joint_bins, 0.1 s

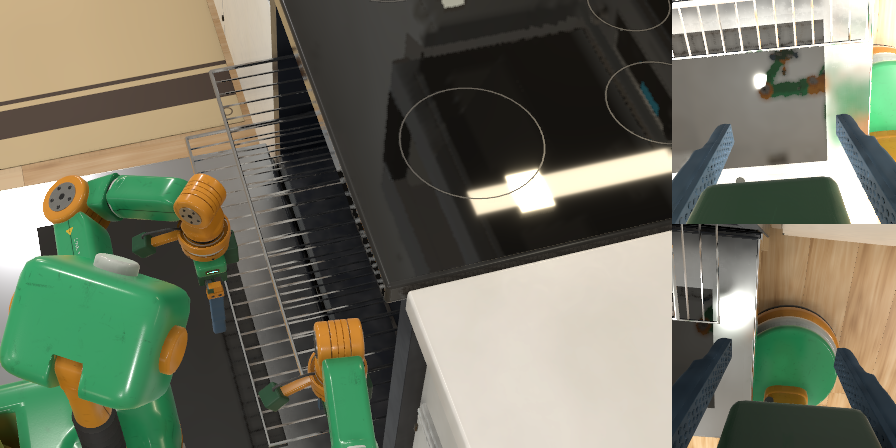R joints 109 -2 -87 78 -72 96 -98, 326 46 711, 0 0 -100, 0 -100 0, 80. L joints -45 81 73 134 106 -114 39, 220 304 684, 0 0 -100, 0 -100 0, 80. Torso joints 481. Camera 125 -562 2036, 18 56 -81, 96 -28 2

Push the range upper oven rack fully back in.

128 128 129 127 128 130 127 255 131 129 127 127 130 126 129 255 124
